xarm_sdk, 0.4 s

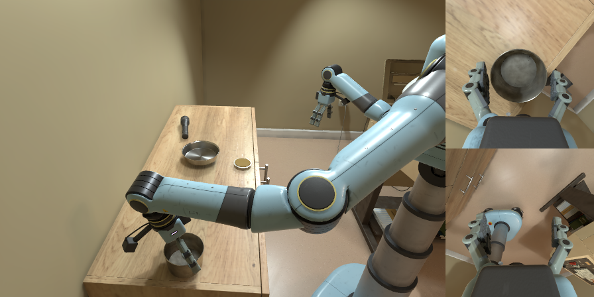R 516 -241 899, 0 0 -100, 0 -100 0, 104. L 337 658 894, -7 -29 -95, -97 23 0, 104. Camera -70 900 1482, 64 -56 -52, -66 -75 1
right.set_servo_cartesian([515.9, -241.2, 899.1, 180.0, 0.0, 0.0])
right.set_gripper_position(850)
left.set_servo_cartesian([337.3, 657.8, 893.9, 179.9, -17.6, -103.0])
left.set_gripper_position(850)

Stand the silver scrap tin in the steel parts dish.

right.set_servo_cartesian([515.9, -241.3, 899.0, 180.0, 0.0, 0.0])
left.set_servo_cartesian([337.7, 657.8, 893.1, 179.9, -17.5, -103.0])
left.set_gripper_position(522)
